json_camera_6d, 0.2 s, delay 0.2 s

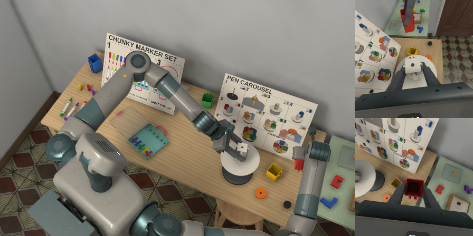R 514 161 1747, 9 17 98, 99 10 -11, 51. L 272 144 1790, 66 50 56, -19 83 -53, 52. Base. Camera 1775, -4 -54 -84
{"right": {"position": [0.514, 0.161, 1.747], "rotation": [0.118, -0.981, 0.155, 0.989, 0.102, -0.108], "gripper": 0.051}, "left": {"position": [0.272, 0.144, 1.790], "rotation": [0.731, -0.240, -0.639, -0.188, 0.830, -0.526], "gripper": 0.052}, "base": [0.000, 0.000, 0.000]}

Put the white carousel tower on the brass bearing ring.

{"right": {"position": [0.514, 0.161, 1.747], "rotation": [0.118, -0.981, 0.155, 0.989, 0.102, -0.108], "gripper": 0.041}, "left": {"position": [0.274, 0.162, 1.820], "rotation": [0.727, -0.243, -0.643, -0.188, 0.830, -0.526], "gripper": 0.042}, "base": [0.000, 0.000, 0.001]}
